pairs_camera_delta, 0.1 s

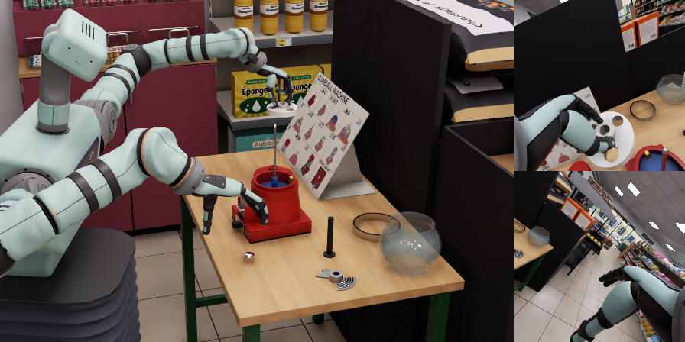R -39 89 1296, 20 84 51, 97 -23 -1, 81, tips 13 -10 103, 18 89 104, 3 90 105. L 69 -188 2068, 16 98 8, -90 18 -40, 15, tips 13 -20 104, 12 -58 105, 5 -37 53. Base. Camera 1037, 0 -91 -42

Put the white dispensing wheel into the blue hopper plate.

R: position x=+0 y=+0 z=+0 rotation rx=+0.1 ry=+0.0 rz=+0.0 thumb thumb_x=+0 thumb_y=+0 thumb_z=+0 index index_x=+0 index_y=+0 index_z=+0 middle middle_x=+0 middle_y=+0 middle_z=+0 | L: position x=-10 y=-1 z=-48 rotation rx=+0.1 ry=-3.5 rz=-2.0 grip=-14 thumb thumb_x=+1 thumb_y=-11 thumb_z=-3 index index_x=+2 index_y=+10 index_z=-3 middle middle_x=+0 middle_y=+0 middle_z=+1 | base forward=+0 left=+0 turn_left=+0.0
